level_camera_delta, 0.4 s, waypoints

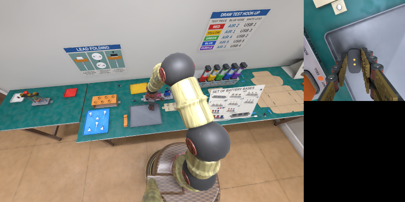R 5 900 469, 0 100 0, -18 0 -98, 27. Base. Camera 930, 0 86 51, 100 0 0

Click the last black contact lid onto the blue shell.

R516427513500495500492 B500500500
